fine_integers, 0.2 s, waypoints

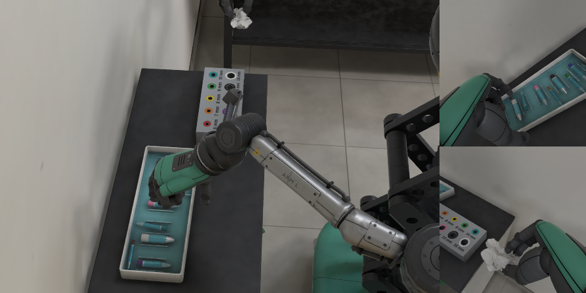R 498 -238 118, -8 36 -93, 98 22 0, 9, tips 14 29 125, 25 55 126, 6 50 127, -10 43 56, -22 42 51. L 538 274 99, 0 -1 -100, -100 -6 0, 49, tips 15 -4 125, 15 -92 126, 6 -43 74, -10 -40 66, -22 -39 59. Base. Camera 385 897 960, 9 -65 -75, -99 -13 0
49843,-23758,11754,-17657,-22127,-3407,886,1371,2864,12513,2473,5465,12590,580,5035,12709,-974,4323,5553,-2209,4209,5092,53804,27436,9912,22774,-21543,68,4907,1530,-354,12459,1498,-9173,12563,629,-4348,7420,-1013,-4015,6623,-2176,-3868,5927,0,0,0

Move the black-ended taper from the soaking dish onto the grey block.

49850,-23770,11754,-17653,-22124,-3414,0,1666,4685,12010,2166,4558,12299,517,4049,12167,-983,4346,5535,-2178,4210,5093,55698,23534,7828,22796,-21554,75,4374,1532,-759,12465,1526,-8695,12550,632,-4341,7448,-1008,-4017,6530,-2157,-3867,5914,59,14,4
